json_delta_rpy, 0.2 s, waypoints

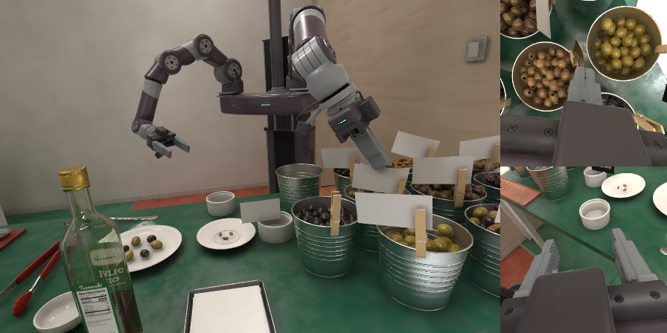R 467 -100 168, 2 94 -34, 100 -3 -1, 68. L 516 574 220, -20 50 -84, 98 12 -16, 0. Camera 1052 690 376, -75 -60 -29, -61 79 -7

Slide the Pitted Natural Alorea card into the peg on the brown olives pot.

{"right": {"position": {"x": 0.0, "y": -0.1, "z": 0.0}}, "left": {"position": {"x": -0.3, "y": 0.1, "z": 1.2}, "rotation": {"roll": 0.3, "pitch": -0.1, "yaw": 0.2}}}
